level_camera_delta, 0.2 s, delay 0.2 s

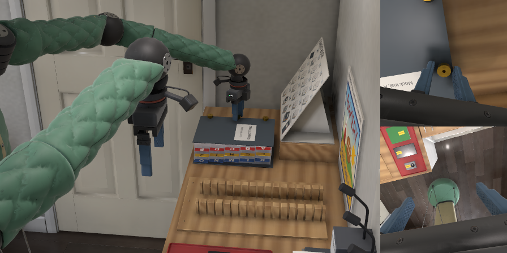R -90 594 1034, 0 100 0, -15 0 -99, 110. L 163 988 2016, 0 100 0, 54 0 84, 32. Base. Camera 1081, -1 46 89, 100 2 0

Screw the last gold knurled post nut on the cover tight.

R500500500 L501500500500546500469 B500500500
